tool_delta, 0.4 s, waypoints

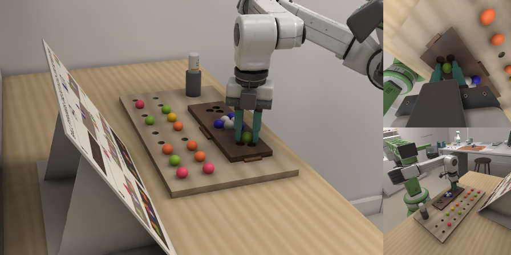R 127 488 964, 0 100 0, -98 0 19, 27. Camera 532, 1 44 90, 100 -1 0

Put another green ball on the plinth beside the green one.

R500500496500500500508
